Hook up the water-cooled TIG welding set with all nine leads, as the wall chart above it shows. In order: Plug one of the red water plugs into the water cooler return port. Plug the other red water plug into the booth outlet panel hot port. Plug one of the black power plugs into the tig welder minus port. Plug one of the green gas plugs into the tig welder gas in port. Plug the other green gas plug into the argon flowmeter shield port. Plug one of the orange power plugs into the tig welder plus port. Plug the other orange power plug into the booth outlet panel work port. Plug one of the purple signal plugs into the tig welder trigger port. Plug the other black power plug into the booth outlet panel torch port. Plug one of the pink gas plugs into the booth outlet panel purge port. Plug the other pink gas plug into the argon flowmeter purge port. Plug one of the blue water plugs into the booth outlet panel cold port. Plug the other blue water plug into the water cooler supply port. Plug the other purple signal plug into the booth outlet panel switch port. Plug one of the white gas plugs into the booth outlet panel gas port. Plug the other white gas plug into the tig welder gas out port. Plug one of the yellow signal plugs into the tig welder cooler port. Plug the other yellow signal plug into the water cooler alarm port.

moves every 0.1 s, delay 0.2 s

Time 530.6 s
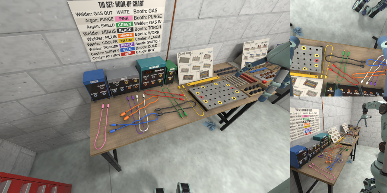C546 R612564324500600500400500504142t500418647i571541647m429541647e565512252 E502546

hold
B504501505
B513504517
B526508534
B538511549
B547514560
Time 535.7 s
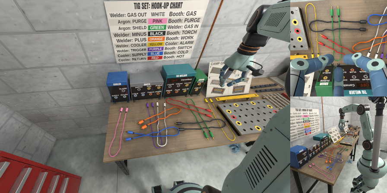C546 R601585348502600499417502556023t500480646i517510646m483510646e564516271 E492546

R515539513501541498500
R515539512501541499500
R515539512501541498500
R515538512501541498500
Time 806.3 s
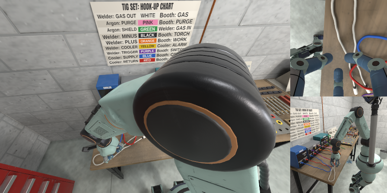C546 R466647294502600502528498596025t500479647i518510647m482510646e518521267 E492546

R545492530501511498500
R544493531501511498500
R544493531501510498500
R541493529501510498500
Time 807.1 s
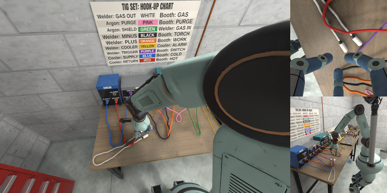C546 R501641317506600503554494584025t500479647i518510647m482510646e536516269 E492546

R504500503
hold
hold
R496508503500496500500
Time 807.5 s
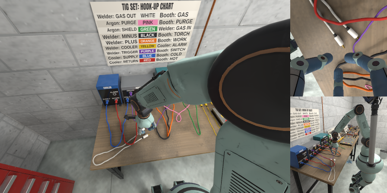C546 R504641319506600503556494583025t500479647i518510647m482510646e537516269 E492546

R493519507500491500500
R489529511500487500500
R487535513500484500500
R487536512501484500500
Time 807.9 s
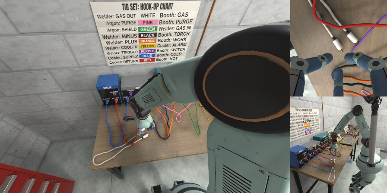C546 R501648322506600503546494589025t500479647i518510647m482510646e532520275 E492546

R488535511501485501500
R493530507500491501500
R498524503
R500516500
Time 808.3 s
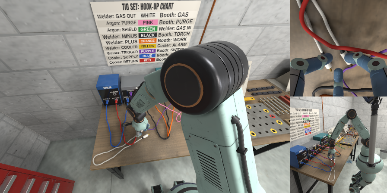C546 R496663326506600504527494596025t500479647i518510647m482510646e524529286 E492546

R500509499
R500505499i499500500
Ri499499500
hold
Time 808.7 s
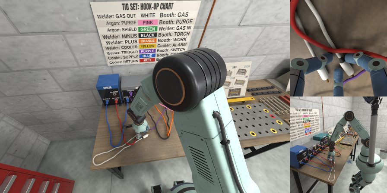C546 R496667326505600504527494596026t500480647i519511647m482510646e522532288 E492546

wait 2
R496501498502500499500t500505500i495496500m504498500
R492501497503500497500
R493501498503500496500m504498500
R496502499504500495500t500504500i495496499m504498500
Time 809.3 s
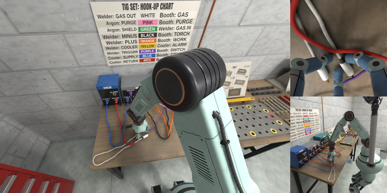C546 R495667326506600506527493596021t500483646i517511647m483509646e521532288 E492546

R498502500504500496500t500504500i495495499m504498500
R498502500503500497500t500503501i499498500m500501500
Rt500503501
Rt500503501i501498499m500501499
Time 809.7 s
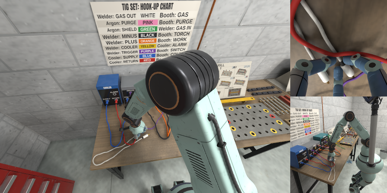C546 R493667326511599511527486595013t500488646i513509647m486507647e518532287 E492546

Rt500504500
Rt500505500
Rt500505500
Rt500504500
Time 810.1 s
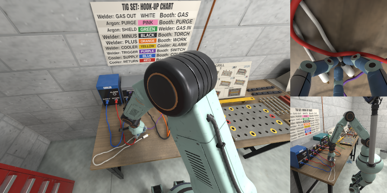C546 R493667326512599512527485595012t500492646i514510647m485508646e518532287 E492546

Rt500505500
Rt500501500i498497499m501500500
Rt500510494i486490492m513493493
Rt500519487i474483483m525486484
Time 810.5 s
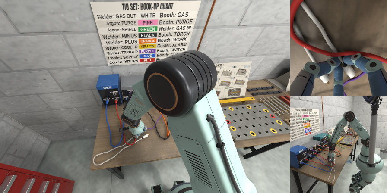C546 R493667326512599512527485595009t500496647i514511647m486508646e518532287 E492546

Rt500525481i468479474m530483476
R500494500t500522485i473481479m522487483
R500485499t500524483i471480476m524486481
R500482499t500520486i475483481m519489485
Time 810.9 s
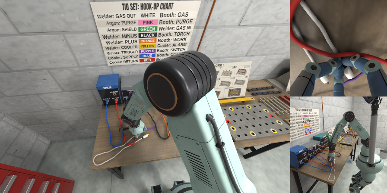C546 R493667326512599512526485595001t500498646i511509646m493504643e518532286 E492546

R500485500t500517489i479485485m516491489
R500491501
hold
hold
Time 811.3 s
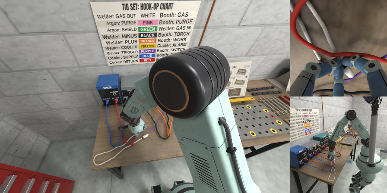C546 R493661326512598512526485595001t500497646i511509646m493504643e521528283 E492546

R500500500t500520486i476483482m519489486
Rt500522484i473482479m521488483
Rt500524482i471480476m524486480
R503499491
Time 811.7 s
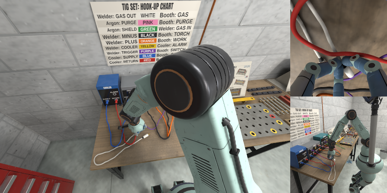C546 R493660326513598512526485595000t500498646i511509646m493504643e521528283 E492546

R508497479
R513491467
R516486459t500523483i472481477m523487481
R516478460500498500500t500518488i478484484m517490488
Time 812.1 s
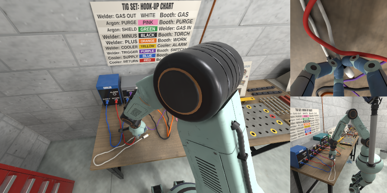C546 R497658315512598512526485595000t500498646i511509646m493504643e524525278 E492546

R515470466500497499500t500520486i475483481m519489485
R511464477500492499500t500523484i473481478m522487483
R507462488499486500500t500524482i471480476m524486480
R505457498499483500500
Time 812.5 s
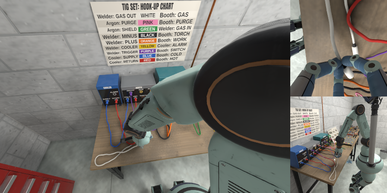C546 R502647303512598514520484597000t500497646i511509646m493504643e535515264 E492546

R503452506500482499500
R501452513500483499500
R500456520500483500500
R499464529500482500500
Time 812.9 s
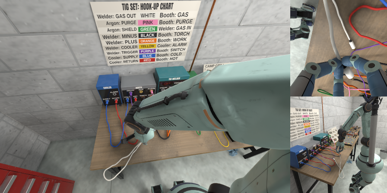C546 R504627305508598517495484599000t500497646i511509646m493504643e549510251 E492546

R498473535501482499500
R498484541501482499500
R498492546501482499500t500524483i472481477m523487482
R497500550501482500500t500519488i478484484m517490488
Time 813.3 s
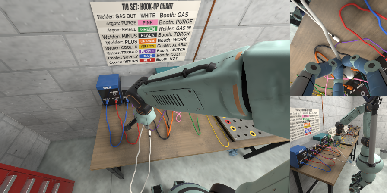C546 R503615319503598519469483593000t500497646i510509646m493504643e550510251 E492546

R497506551501483500500t500520486i476483482m519489486
R497511550502483499500t500523483i473481478m522487482
R497514547502483499500t500525482i471480476m524487480
R497519544502488500500
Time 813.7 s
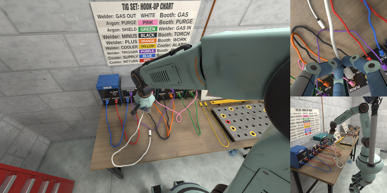C546 R502617341499598520445483582000t500497646i510509646m493504643e542514264 E492546

R497526544501494500500
R497531542
R497536538
R497532533
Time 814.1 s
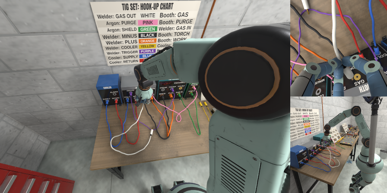C546 R501627360497598520436483575000t500497646i510509646m493504643e536522280 E492546

R497523529
R497514522
R497507514t500524483i472480477m523487482
R498503508t500518488i478484484m517491488
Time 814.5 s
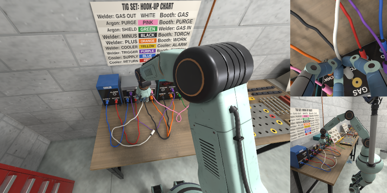C546 R500637372497598520436483575000t500497646i510509646m493504643e532531292 E492546

Ri479485485m516491489
hold
hold
R500498503497498500500
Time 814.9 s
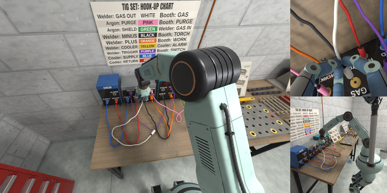C546 R499638374497598520436482575001t500497646i510509646m493504643e531533294 E492546

R499497506494496499500
R499498506
R500499504
R500499504500499500500
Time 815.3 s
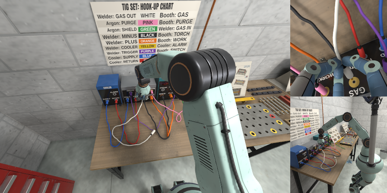C546 R499637376497599515434487574001t500497646i510509646m493504643e531535296 E492546

R500500505
R499501506
R499501507
R499500507
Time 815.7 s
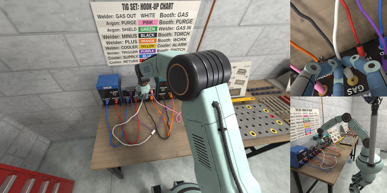C546 R499637378497599515433487573001t500497646i510509646m493504643e531536298 E492546

R500500506
Rt500519487i478484483m517491487
R499500503t500522485i475482480m520489485
Rt500524483i472481477m523488482
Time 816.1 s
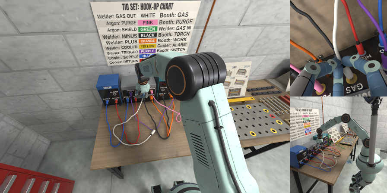C546 R499637380497599515433487573001t500497646i511509646m493503643e530538300 E492546

Rt500525482i471480476m524487481
hold
R500500503
R499500506
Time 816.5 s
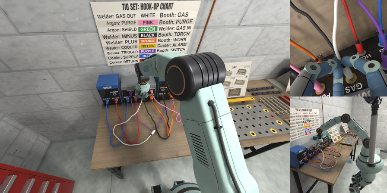C546 R498637380497599515433487573000t500497646i510509646m493503643e530538299 E492546

R499500509
R498500510
R498499511
R498500513
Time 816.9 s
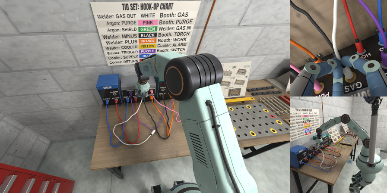C546 R498637383498599514433488573000t500496647i510508646m493502643e530540301 E492546

R499500512
Rt500527481
R499500506
R500500502
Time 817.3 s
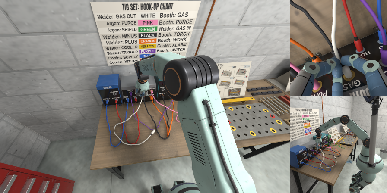C546 R498637384498599514433488573000t500495647i511507646m493501643e530541303 E492546

R500500499
R500500498i471482475
R501499498
hold
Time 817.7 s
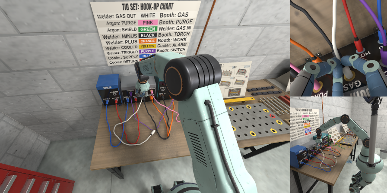C546 R498637383497599515433487573000t500496647i510508646m493502643e530539301 E492546

R500500499t500524484i474483479m521490484
Rt500525482i472482477m522489482
Rt500520488i479485485m516492489
hold
Rt500519488i479486485m515493489
R500500500t500510492i486490490m509496494
Rt500494498i499497497m497503500
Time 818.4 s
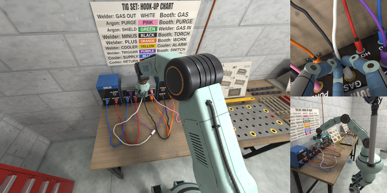C546 R498637382497599515433487573001t500496647i511509646m493503643e530539300 E492546

Rt500484500i507501500m490507503
R501499498t500483501i507502501m489508504
R501498494t500485501i507502501
R501496493t500495501i503502501m494505503
R501491493i501501500m498502501
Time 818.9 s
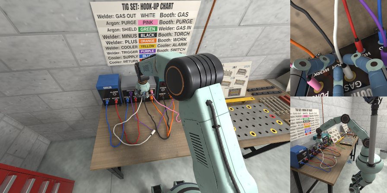C546 R498637381497599515433487573023t500479647i517510646m483509646e530538300 E492546

R501486491t500502500m500501500
R502482483499501500500m501499500
R504482474499504500500
R505489469499510500500m500499500
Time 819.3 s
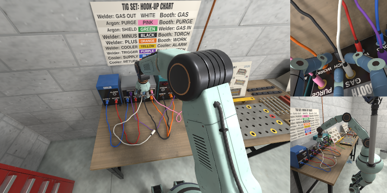C546 R499631376497599515433487573026t500479647i518510646m482511647e532533295 E492546

R506497467499516501500
R506501465498519501500
R507503461498520501500
R507504459498520500500
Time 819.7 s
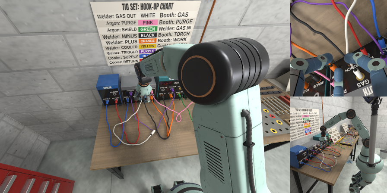C546 R501629362499599514450487586025t500479647i518510646m482510647e535525285 E492546

R507504458497519500500
R507504460497518501500
R508504460497519501500
R507504460497519500500
